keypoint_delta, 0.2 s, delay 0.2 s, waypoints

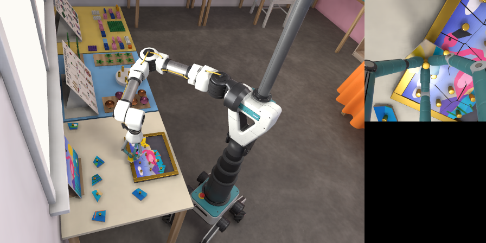R -62 1264 918, 0 100 -1, 95 1 31, 7, tips 0 -10 199, 10 6 200, -8 5 200. Base. Camera 1328, 11 72 69, 99 -16 0

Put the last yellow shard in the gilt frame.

R579500644509500504495500500t500507498i489494496m512493496 B500500500
